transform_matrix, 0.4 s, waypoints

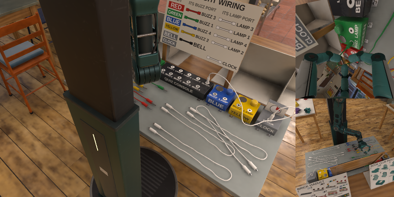R 379 204 129, 62 38 -69, -73 60 -33, 23, tips 0 -20 137, 17 10 136, -17 10 136. Base. Camera -417 -411 781, 57 43 -70, 60 -80 1
matrix: -0.283 -0.729 0.623 0.379 -0.708 0.597 0.377 0.204 -0.647 -0.335 -0.686 0.129; gripper: 0.023; thumb: 0.000 -0.020 0.137; index: 0.017 0.010 0.136; middle: -0.017 0.010 0.136
base: 0.000 0.000 0.000

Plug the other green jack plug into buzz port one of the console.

matrix: -0.283 -0.729 0.623 0.379 -0.709 0.597 0.376 0.204 -0.646 -0.335 -0.686 0.136; thumb: 0.000 -0.020 0.136
